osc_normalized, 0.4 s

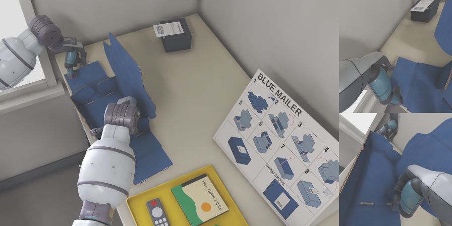R 720 37 35, 27 -5 -96, 49 86 9, 0, tips 23 40 132, 29 58 133, 9 56 78. L 689 387 27, -12 -29 -95, -75 -60 28, 30, tips 25 -23 134, 24 -94 135, 9 -54 93. Base. Camera 300 -715 1141, 38 50 -77, 80 -61 0

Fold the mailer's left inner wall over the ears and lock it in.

[0.000, 0.000, 0.000, 0.000, 0.000, 0.000, 1.00, 0.000, 0.000, 0.000, 0.000, 0.000, 0.000, 0.000, 0.000, 0.000, -0.007, -0.088, 0.067, -0.183, 0.013, 0.004, 0.52, 0.000, 0.000, 0.000, 0.006, 0.008, -0.006, 0.000, 0.000, 0.000, 0.000, 0.000, 0.000]
